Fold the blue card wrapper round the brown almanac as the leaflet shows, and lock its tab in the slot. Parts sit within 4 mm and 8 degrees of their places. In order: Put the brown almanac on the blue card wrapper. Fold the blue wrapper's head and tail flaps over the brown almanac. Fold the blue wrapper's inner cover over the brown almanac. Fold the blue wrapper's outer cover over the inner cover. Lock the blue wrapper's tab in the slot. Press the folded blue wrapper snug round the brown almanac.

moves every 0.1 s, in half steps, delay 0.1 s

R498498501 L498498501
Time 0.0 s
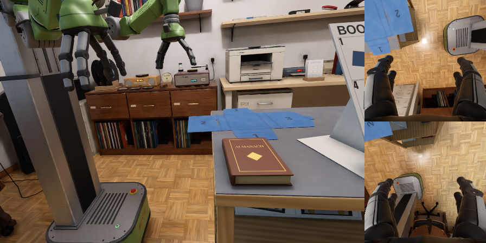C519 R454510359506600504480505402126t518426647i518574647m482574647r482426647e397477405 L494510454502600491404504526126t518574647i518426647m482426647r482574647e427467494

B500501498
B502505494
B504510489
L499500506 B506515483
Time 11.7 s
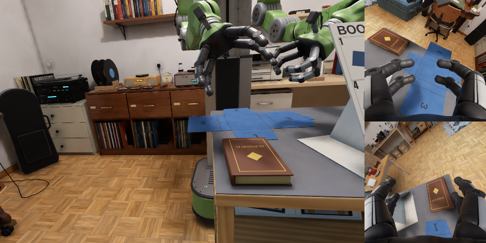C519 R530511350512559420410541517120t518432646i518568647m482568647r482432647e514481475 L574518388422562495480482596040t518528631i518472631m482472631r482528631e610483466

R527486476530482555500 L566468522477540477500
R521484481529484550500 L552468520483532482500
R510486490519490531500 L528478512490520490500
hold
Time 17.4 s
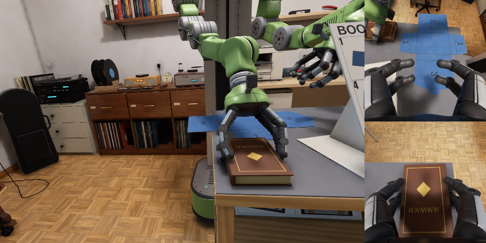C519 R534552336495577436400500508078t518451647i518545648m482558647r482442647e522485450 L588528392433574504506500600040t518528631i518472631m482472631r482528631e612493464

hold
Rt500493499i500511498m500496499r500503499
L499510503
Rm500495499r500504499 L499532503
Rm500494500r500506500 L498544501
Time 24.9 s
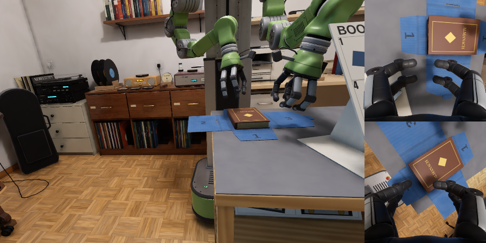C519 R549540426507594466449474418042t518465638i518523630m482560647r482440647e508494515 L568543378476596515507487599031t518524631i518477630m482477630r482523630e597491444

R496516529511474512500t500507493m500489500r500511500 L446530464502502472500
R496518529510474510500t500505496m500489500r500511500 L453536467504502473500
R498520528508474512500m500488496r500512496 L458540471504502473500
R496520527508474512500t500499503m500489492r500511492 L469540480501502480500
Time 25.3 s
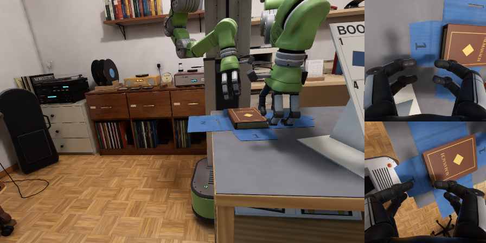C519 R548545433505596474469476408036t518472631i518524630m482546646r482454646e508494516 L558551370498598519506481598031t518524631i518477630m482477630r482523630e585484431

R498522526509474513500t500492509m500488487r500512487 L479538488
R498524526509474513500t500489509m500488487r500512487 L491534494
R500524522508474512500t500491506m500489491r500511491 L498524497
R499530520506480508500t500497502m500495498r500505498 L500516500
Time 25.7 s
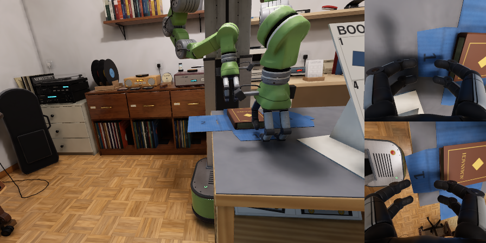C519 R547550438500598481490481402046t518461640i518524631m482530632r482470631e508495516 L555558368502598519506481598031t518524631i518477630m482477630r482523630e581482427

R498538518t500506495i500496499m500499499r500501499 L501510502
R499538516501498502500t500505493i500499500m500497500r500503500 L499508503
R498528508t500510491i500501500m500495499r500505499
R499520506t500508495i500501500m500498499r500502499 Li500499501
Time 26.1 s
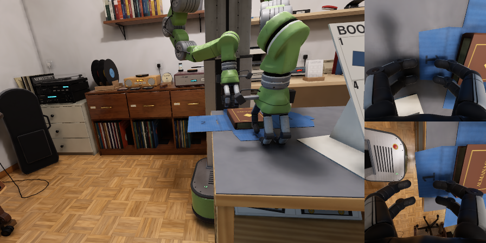C519 R547558441499598482495482402039t518467633i518522630m482526631r482474631e507497517 L555559368501598518506482598030t518524631i518477630m482477630r482523630e581483427

R501512502t500502498i500497499m500496498r500504498 Lm500499501
R501506502t500499499i500501500m500498500r500502500
Rt500503499i500501500e499518503
Rt500504499i500499500m500499500r500501500
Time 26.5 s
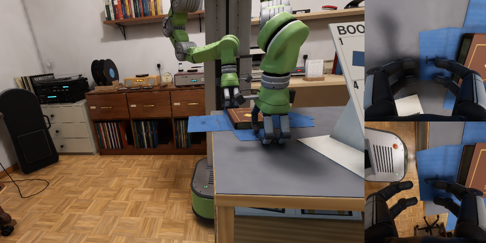C519 R547560441499598482495482402036t518471631i518523630m482523630r482476630e507498517 L555559368501598518506482598030t518524631i518478630m482477630r482523630e581483427

Rt500506498i500495498m500495498r500505498 Li500498502m500498502
Rt500501500i500499500m500499500r500501500
Rt500502501i500502501m500501501r500499501 Li500497502
R500500500 Lm500497502
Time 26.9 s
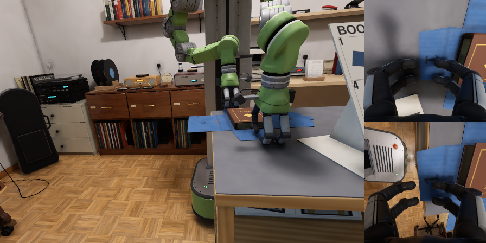C519 R547559441499598482494482402029t518475630i518521630m482522630r482478630e507498517 L555559368501598518506482598030t518524631i518477630m482477630r482523630e581483427

R502500499
hold
hold
L503502505
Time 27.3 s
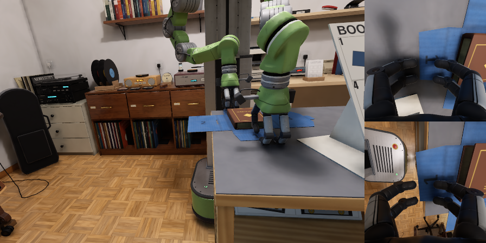C519 R547560440499598482494482402030t518477631i518523631m482523631r482477631e507498517 L555559368501598518506482598030t518524631i518477630m482477631r482523630e581483427

R501500497 L505502511i500496502
R500500493 L506502515m500497501
R500500493 L506504515
R500498493 L505504514i500499501
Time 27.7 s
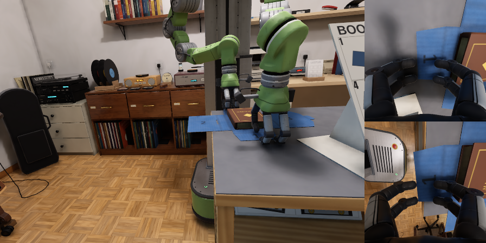C519 R547560439499598482495482402030t518477631i518523631m482523631r482477631e507499516 L555559369501599517506483598034t518524630i518474631m482475631r482523630e582485430

R500496493 L505504514
R501496494 L503504512i500501500
R501494497 L502500511m500502500
R501492497 L503498508i500504499m500503499
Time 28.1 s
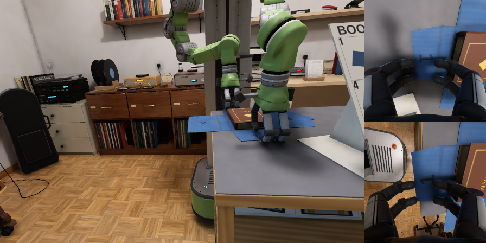C519 R547559438499598482495482402032t518475631i518523631m482523631r482475631e508498515 L555558370501598517506483598036t518524630i518472632m482472632r482523630e582486431

R501492497t500502499 L503494508i500505499m500505499
R501488497r500502499 L501488509i500506498m500506498
R501484494t500504498r500503499 L501484512i500507498m500507498
R502480492 L503482515i500508497
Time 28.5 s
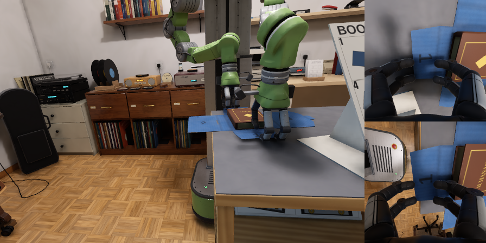C519 R547557438499598483495482402033t518474632i518523631m482523631r482474631e508498515 L556556371501598517505483598036t518524630i518472632m482472632r482523630e583485432

R502476489t500505498r500504498 L502482518i500509497m500508497
R500476486t500506497r500505498 L502484521i500510497m500509497e503508512
R500478483t500507497 L501486523i500510497m500509497e502510513
R501482480t500507498r500505499e509502484 L501490523i500509498m500508498e503506515
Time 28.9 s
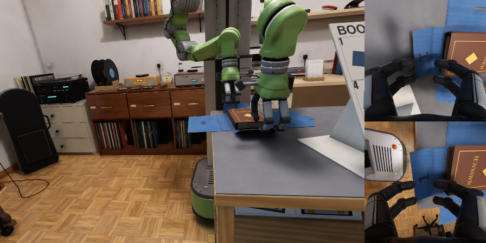C519 R547552436499598482495482402032t518475630i518523631m482523631r482476630e509496513 L556551373501599517505483598032t518524630i518476630m482476630r482523630e583486434

R501486480t500506499r500504500e509506484 L501494523e502504513
R501492487r500503501 L501498516e500504507
R500504514497500499500t500504500 L501510487503500498500i500502501m500501501
R498514543t500502501 L503522459505500497500i500500501m500499501
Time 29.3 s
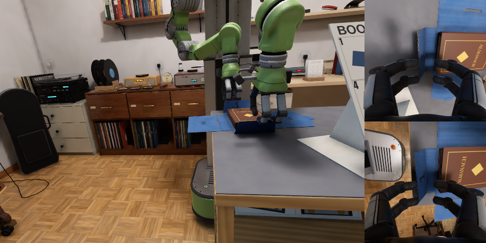C519 R547550435499598482495482402027t518480629i518523631m482523631r482479630e509497513 L556549374501598517505482598026t518523630i518482628m482482628r482523630e583486434

R494524541496500501500t500500501r500498501 L507528464505500494500i500498502m500498502
R491530523496500501500t500497501r500497501 L506528481503500491500i500497502m500496502
R491530508496500501500t500496501 L508526497503500493500i500496501m500496501
R494524502496500501500 L508520504502500499500i500496501
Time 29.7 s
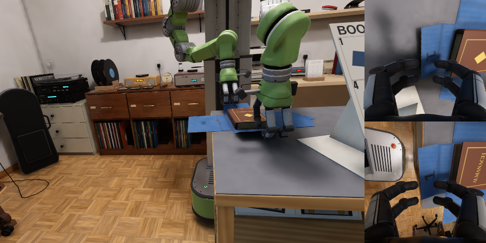C519 R545556440499598479495479402028t518478630i518523631m482523631r482477631e506498519 L557556368507597522504478597028t518523630i518479630m482479630r482523630e580480426

R497514499 L506512505m500498500
Rt500499500 L503504505
hold
hold
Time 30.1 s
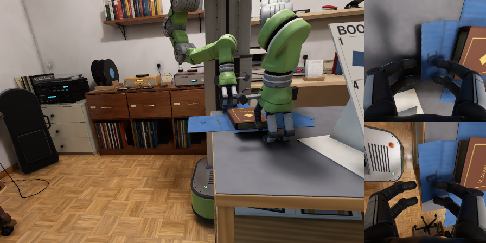C519 R545558440499597478495478403030t518477630i518523631m482523631r482477631e505499519 L558558369506597522504478597031t518524630i518477631m482477630r482523630e581481426

hold
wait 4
R501500487494500499500 L504498517507500500500
R498500472488500501500 L503498529512498499500
R499496470488500501500 L503496532509498499500
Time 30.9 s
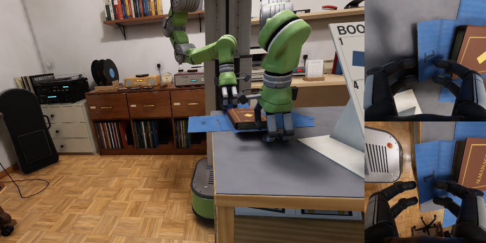C519 R545558436498597474495474404030t518477630i518523631m482523631r482477631e506500519 L558558372506596526504474596031t518524630i518477631m482477630r482523630e581481426

R499490474493500500500 L501492530507500500500
R499484481493500500500 L503484525507500500500
R500480486491500501500 L502478521509500499500
R500476486488500501500 L501476519510498500500
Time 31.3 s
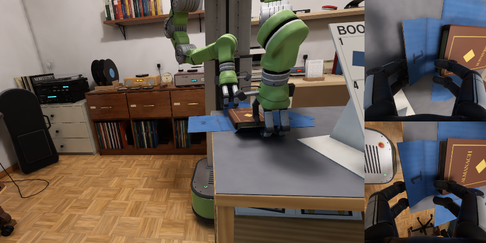C519 R544555431498595468495468405031t518476631i518523631m482523631r482477631e507500518 L558555377507595531503468595031t518524630i518477631m482476630r482523630e581481428

R500472483486500500500 L500474522510498500500
R501472480486500500500 L503474525506500501500
R500474478486500500500 L502476528502500503500e509508523
R500476476490500500500t500501500 L503478532502500506500
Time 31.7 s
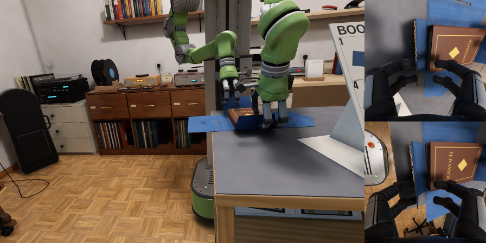C519 R544549426498591459495459409031t518476631i518523631m482523631r482476631e506500518 L559550382505593535503465593032t518524630i518476631m482476631r482523630e583480431

R501480473493500500500 L503482532502500506500
R500484468 L502486535501500504500i500501499
R498486465496500501500 L502488538
R498490465494500502500 L501492540503500501500i500502499
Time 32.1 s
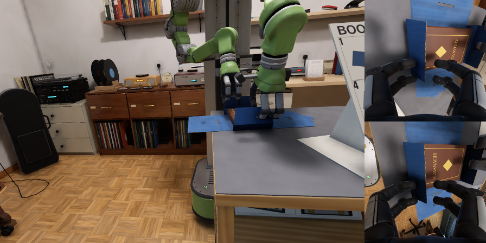C519 R544546419498589455496455411031t518476631i518523631m482523631r482476631e509500514 L559546389502594535505465594032t518524630i518476631m482476631r482523630e585482439

R498496465494500502500 L501498540503500501500
R500504468 L502506535
R500512476 L502512528
R501518487 L501518516
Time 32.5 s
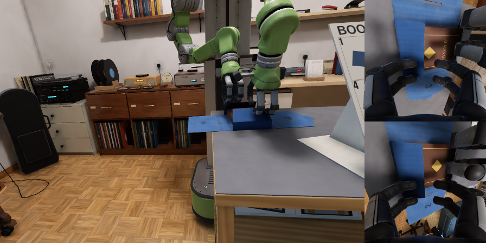C519 R543547412497588453496453412030t518477631i518523631m482523631r482476631e511501510 L559547396502594535505465593031t518524630i518477630m482476630r482523630e587483445

R501520497 L500520507499500503500t500503500i500498500m500497500r500503500
R498514501 L500510507496500515500i500497500
Rt500499500 L501500509492500527500i500496501m500495501
Rt500498501 L502494511491498533500t500503500i500495500m500493501r500504500
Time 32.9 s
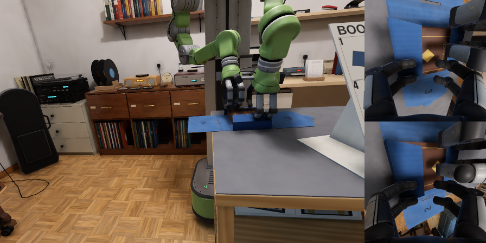C519 R543549411498588453496453412029t518478630i518523631m482523631r482477631e511502509 L559550398492594532508468594036t518526631i518475630m482474630r482526630e591487450

L502494511489498534500t500501500i500497500m500495501r500502500
Rt500497502e498500501 L501494509489498534500t500505500i500495500m500492500r500505500e532532539
L501496509491496533500t500502500i500498500m500495501r500502500
Rt500496502r500499500 L502496511492496534500t500506503i500494504m500491504r500506504
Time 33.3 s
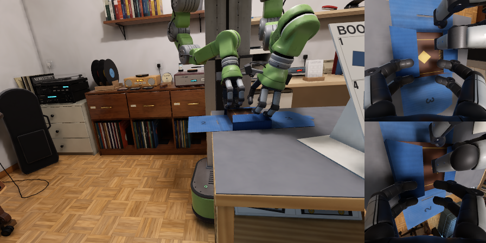C519 R543549411498588453496453412029t518478630i518523631m482523631r482477631e511502509 L559548399468591525513478597044t518530630i518470630m482468630r482530630e598494458

L504494509490496536500t500501501i500498500m500496501r500502500
Rt500496501 L505492511490494536500t500504504i500494506m500491507r500506506
Rt500496501 L506492513492492534500t500503503i500497503m500494505r500503503
L506494513492492534500t500507508i500493509m500490511r500507509
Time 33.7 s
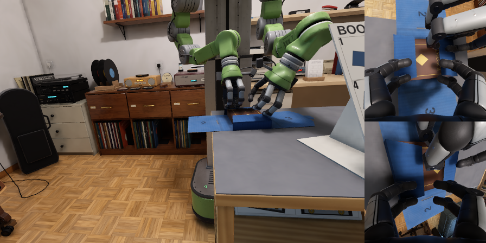C519 R543549411498589454496453412029t518477630i518523631m482523631r482476630e511501509 L559547401444581517513488598054t518534634i518465635m482459636r482535635e603498467

Rt500496502 L506496513492492534500t500503505i500499502m500497505r500501502
Rt500496502 L508496512492492534500t500506507i500494507m500494509r500506507
L508498512494492533500t500501502i500499501m500501503r500501501
L505504511494492533500t500503505i500495507m500497507r500506507
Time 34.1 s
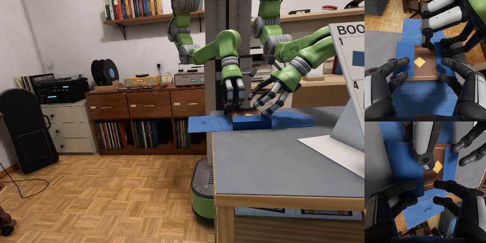C519 R543549411498589454496453412030t518477631i518523631m482523631r482476630e511501509 L561545403425565509509497600065t518540642i518459642m482452645r482541642e606502474

R498504504t500493501i500503500m500503500r500498500 L503510508495492532500t500502503m500500504r500504506
R485490506498492501500t500490501i500505500m500505500r500496500 L501512504497494521500t500503503i500498504m500500504
R470478509498482501500t500490501r500496500 L499514503i500500501m500502501
R466474507500474500500t500497500 Lm500502500
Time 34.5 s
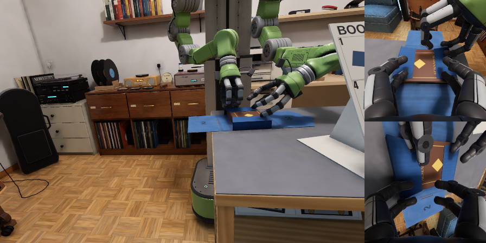C519 R540547412500588453502453412043t518468632i518527631m482527631r482473631e510501512 L561546403415552503505501600071t518543646i518456646m482453649r482545647e607504477

R466478504501468502500t500503499
R468484500501464502500t500505499 Lm500503499r500499500
R468488500501464502500 Lm500504499
R466490499501464502500 Lm500504498
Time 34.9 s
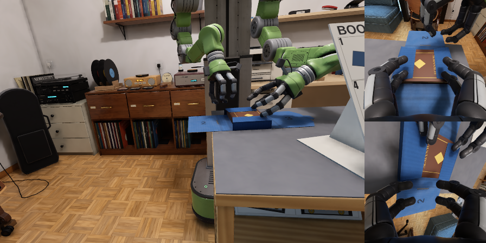C519 R534543413512589456525454415040t518471631i518528631m482528631r482472631e509500514 L561546403415553504505501600071t518543646i518456646m482453648r482545647e607504477

R466492499501464502500 Lm500505498r500498500
R464496498502464503500
R464500498502462503500 Lm500505499r500497500
R466502497501462502500
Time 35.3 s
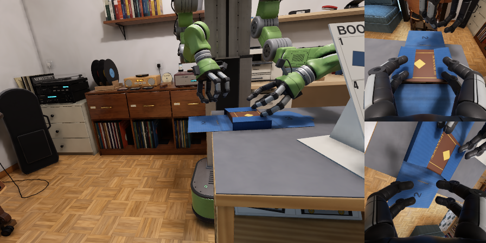C519 R526542413522590462548456424040t518472631i518528631m482528631r482472631e509500512 L561546403415553504505500600071t518543646i518456646m482455646r482545646e607504477

R466506497501464502500 Lr500497500
R466508497501464502500
R467510498502464503500 Lm500505500r500496500
R469512497502466503500
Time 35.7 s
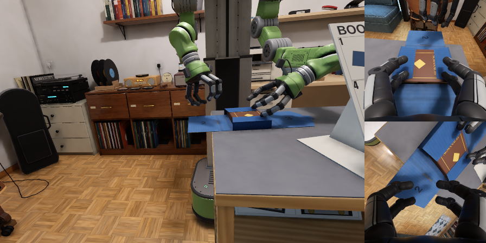C519 R519544413531590470568457441040t518472631i518528631m482528631r482472631e509500507 L561546403415553504505500600071t518543646i518456646m482455646r482545646e607504477

R469516497502466503500
R471518496503464501500 Lr500496500
R472518495503464501500
R475520495502464503500 Lr500496500
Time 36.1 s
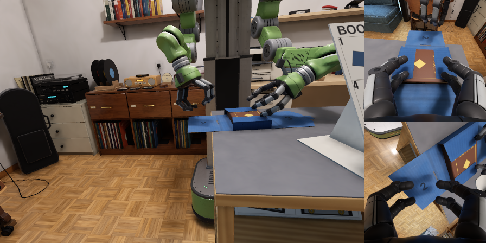C519 R513548412537591481582458460040t518472631i518528631m482528631r482472631e506500498 L561546403415553504505500600071t518543646i518456646m482456646r482544646e607504477

R477524499502464503500 Lm500505500r500496500
R481524496501464502500 Lm500506500
R483526497501466502500 Lr500495500
R484532499501468502500
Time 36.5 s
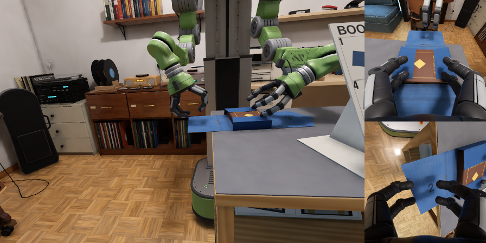C519 R508553411539592493590460484040t518472631i518528631m482528631r482472631e503500490 L561546403415553504505500600071t518543646i518456646m482456646r482544646e607504477

R487534499501474502500
R492532498499486503500
R496528501
R498518501 Lm500506500
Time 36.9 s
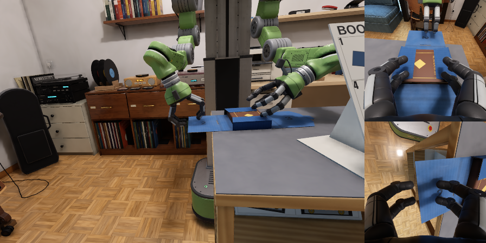C519 R506561411539592498592461495040t518472631i518528631m482528631r482472631e502502487 L561546403415553504505500600071t518543646i518456646m482456646r482544646e607504477

Lr500494500
R500498500500500500500
Lr500494501
hold
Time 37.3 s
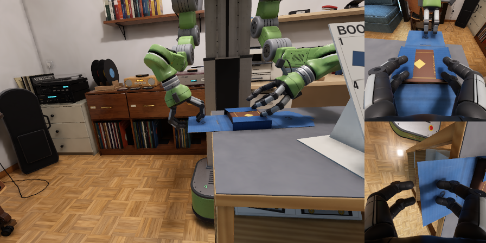C519 R506561411539592498592461495040t518472631i518528631m482528631r482472631e502502487 L561546403415553504505500600071t518543646i518456646m482456646r482544646e607504477

R503500501
R514500500
R523500499
R526496499499498503500
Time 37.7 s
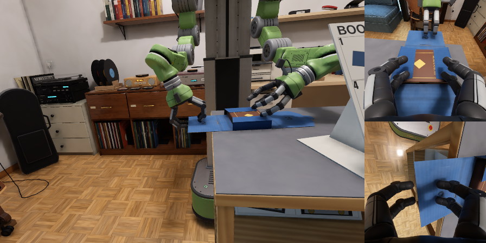C519 R509561411539592498592461495040t518472631i518528631m482528631r482472631e503502487 L561546403415553504505500600071t518543646i518456646m482457646r482544646e607504477

R524492500501498504500
R517484500500500507500 Lr500494500
R510478500500500510500 Lm500504500
R508476502500500510500e507500503 Le499502503
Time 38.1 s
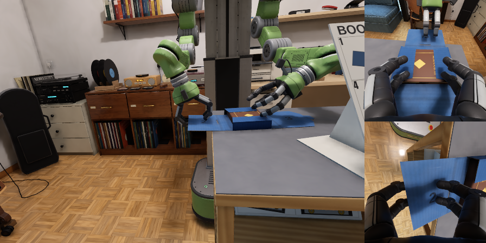C519 R513558411534594499594466496040t518472631i518528631m482528631r482472631e505501488 L561546403415553504505500600071t518543646i518456646m482457646r482544646e607504477

R508472502500500507500
R516462501
R524448500 Lr500494500
R532438500501500494500 Lm500503501
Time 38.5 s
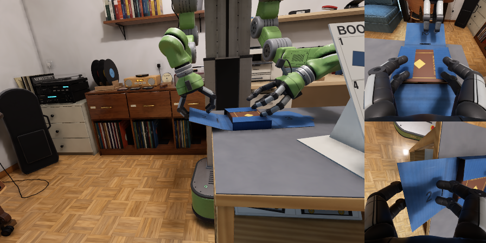C519 R516550411531595498595469496040t518472631i518528631m482528631r482472631e506499488 L561546403415553504505500600071t518543646i518456646m482457646r482544646e607504477

R540430499502500492500
R550432499500500490500
R562438499500500490500
R569450499501500487500
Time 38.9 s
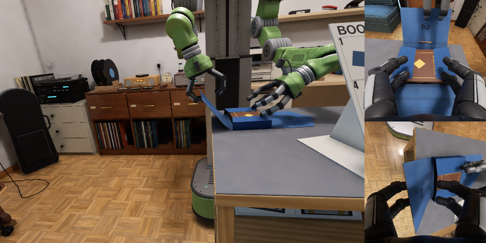C519 R527536410536593498593464495040t518472631i518528631m482528631r482472631e508493487 L561546403415553504505500600071t518543646i518456646m482457646r482544646e607504477

R575460500500498486500 Lr500494500
R575474500500498486500
R574486498500500486500 Lm500502500
R568498497500500483500
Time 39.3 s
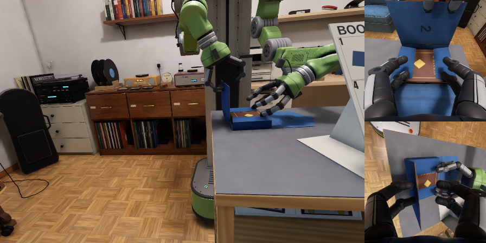C519 R544529410545589498589455496040t518472631i518528631m482528631r482472631e511491486 L561546404415553504505500600071t518543646i518456646m482457646r482543646e607504477

R562506499499500481500
R553512500499500481500
R546520500499500484500
R533524499500500486500 Lm500502500
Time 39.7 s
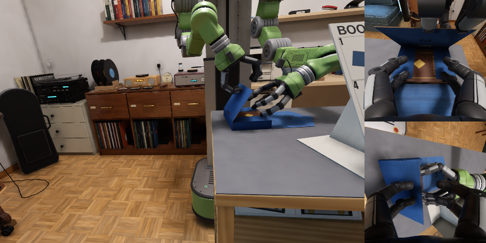C519 R556532409556583498583444496040t518472631i518528631m482528631r482472631e513494485 L561546404415553504505500600071t518543646i518456646m482457646r482543646e607504477

R517524500498500487500
R489528498499502491500
R462534494
R449540489
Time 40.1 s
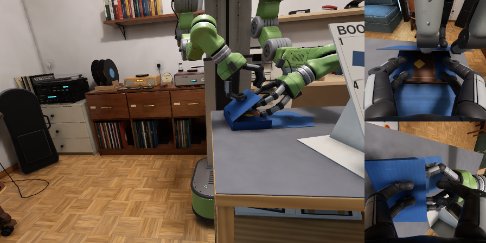C519 R555538408561579497579438496040t518472631i518528631m482528631r482472630e511497486 L561546404415553504505500600071t518543646i518456646m482457646r482543646e607504477

R448540485 Lm500502500
R457534483
R470522484503506501500 L499508503
R484510491526534499500 L502498503
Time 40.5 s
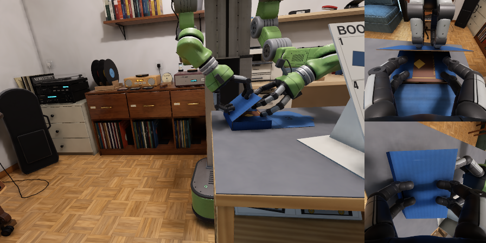C519 R545546405562579497578438490040t518472631i518528631m482528631r482472630e509498483 L561546404415553504505500600071t518543646i518456646m482457646r482542646e607504477

R496502498550564499500 L506486505499502498500t500497496i500503496m500504496r500495496
R501500502560578500500 L517486508494510487500t500493492i500508489m500508489r500494489
R501498504565582499500 L528496512490518478500t500489486i500512485m500511485r500492485
R499498503564582498500 L532502515486522476500t500489489i500511489m500510489r500492489
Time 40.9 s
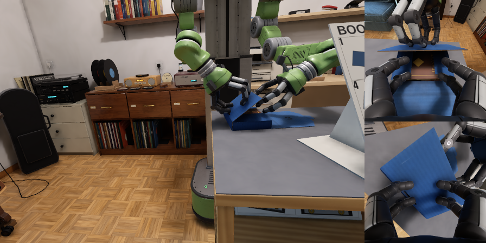C519 R545546404562579497556454432040t518472631i518528630m482528631r482472630e509494483 L565544405420560507512504599055t518536638i518465637m482466636r482533636e607502477

R499500503564580498500t500497500i500503500m500503500r500497500e501486497 L533502513485524474500t500492493i500503494m500503494r500498494
R500500500564580498500i500504500 L535502512487526475500i500503498m500503498r500498498e500496490
R500500500558574496500i500504500 L536500510487528477500t500499503i500502498m500506498r500494498
R501502502538546484500i500503500 L534500508487528477500t500498505i500514494m500517494r500483494
